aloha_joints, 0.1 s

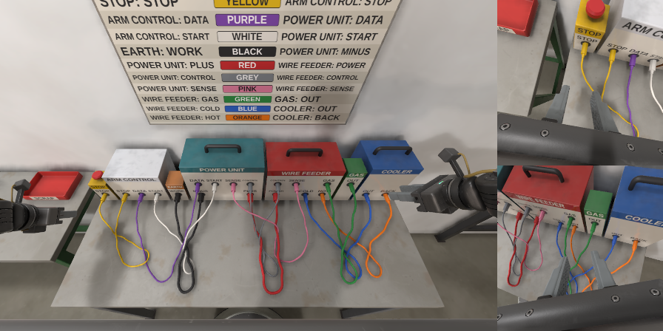R joints 66 88 -82 129 -42 -15 93, 435 -412 315, 51 28 -82, 47 -88 0, 34. L joints -12 64 6 97 -54 -23 78, 438 587 180, 48 0 -88, 0 -100 -1, 34. Torso joints 930. Base. Head 0 51. Camera 126 0 820, 62 0 -78, 0 -100 0
[-0.214, 1.123, 0.102, 1.689, -0.940, -0.409, 1.361, 0.31, 1.149, 1.529, -1.434, 2.247, -0.727, -0.270, 1.627, 0.31, 0.930, 0.000, 0.000, 0.000, -0.001, 0.897]

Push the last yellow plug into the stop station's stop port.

done
